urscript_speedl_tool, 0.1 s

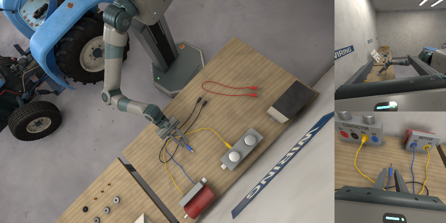R -182 1110 99, 50 69 -53, -72 0 -69, 30. L 130 608 648, -74 7 -67, -67 -10 74, 128. Base. Camera 1181, -24 94 24, 97 24 0

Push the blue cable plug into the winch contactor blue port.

speedl(in_tool([-0.011, 0.006, 0.006, 0.00, 0.00, 0.00]), a=5) # right
rq_move(196) # right
speedl(in_tool([-0.001, -0.004, 0.000, 0.00, 0.00, 0.00]), a=5) # left
rq_move(0) # left
set_base([0.000, 0.000, 0.00])
